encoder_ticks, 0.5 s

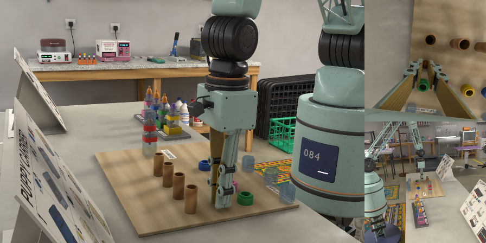R joints -4 39 128 1 14 23, 626 41 37, 0 0 -100, -34 -94 0, 15. Torso joints 154. Base. Camera 1223 564 418, -65 -71 -26, -74 67 3
2005,2488,3500,2057,2203,2309,15,154,0,0,2048

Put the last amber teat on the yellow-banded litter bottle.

2053,2434,3529,2054,2227,2258,13,154,0,0,2048
